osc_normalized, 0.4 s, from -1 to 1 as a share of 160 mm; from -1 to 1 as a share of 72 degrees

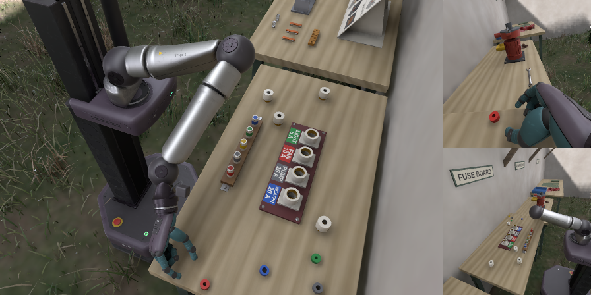R 440 -406 35, 69 -21 -69, -28 -96 0, 26, tips 15 18 124, 15 75 125, 6 43 75, -10 40 66, -22 39 60. Base. Camera 618 -614 848, -23 57 -79, 93 37 0

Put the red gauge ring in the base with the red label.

[0.086, -0.028, -0.069, 0.004, -0.005, 0.009, 0.46, 0.000, 0.000, 0.000, 0.000, 0.000, 0.000, 0.000, 0.000, 0.000, 0.000, 0.000, 0.000, 0.000, 0.000, 0.000, 0.000, 0.000, 0.000]
